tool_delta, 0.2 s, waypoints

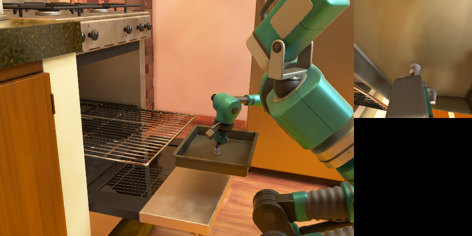R 142 519 1135, -18 98 9, 92 20 -34, 0. Camera 1006, 0 32 95, 100 -1 0

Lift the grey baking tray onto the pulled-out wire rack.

R505494450502501503500
